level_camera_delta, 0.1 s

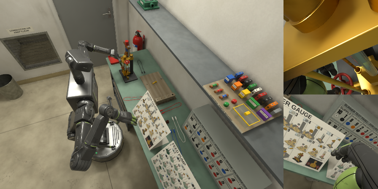R -66 908 455, 0 100 -1, 98 1 19, 96, tips 15 -12 123, 21 106 124, 4 106 125, -13 107 122, -28 104 102. L -167 1182 1321, -1 100 0, -80 -1 -60, 22, tips 15 -27 124, 24 -64 125, 6 -65 125, -10 -40 66, -21 -39 60. Base. Camera 2114, 3 80 60, 100 -4 0

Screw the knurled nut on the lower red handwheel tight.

R500500500t500500500 L501500500500495500499t500499501i500499501m500500501r500500501l501500500 B500500500
